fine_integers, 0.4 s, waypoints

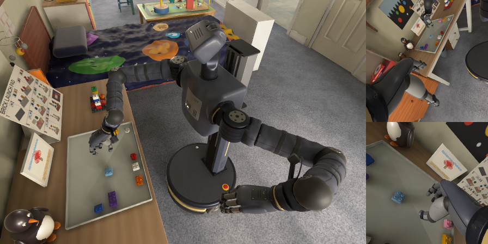R 566 -81 90, -1 0 -100, 98 -18 -1, 31, tips 15 15 124, 15 78 125, 6 44 74, -10 40 66, -22 39 60. L 222 470 284, 0 0 -100, -71 70 0, 96, tips 15 12 123, 21 -106 124, 4 -106 125, -13 -107 122, -28 -104 102. Base. Camera 499 571 902, -33 -58 -74, -88 48 2
56623,-8107,8952,-24087,-20092,42,3065,1475,1544,12392,1477,7832,12512,647,4387,7377,-1013,4044,6613,-2172,3873,5961,22223,47028,28401,-12069,28990,-49,9600,1512,1201,12308,2106,-10567,12423,400,-10622,12529,-1251,-10688,12155,-2812,-10440,10220,0,0,0

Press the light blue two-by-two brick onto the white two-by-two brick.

57503,-1059,6481,-24266,-19984,-11,3162,1460,1558,12392,1474,7826,12514,649,4363,7305,-1023,4017,6565,-2108,3888,5906,22155,47087,28408,-12118,28993,-49,9600,1512,1198,12309,2106,-10567,12423,400,-10622,12529,-1251,-10688,12155,-2812,-10440,10220,98,-3,3
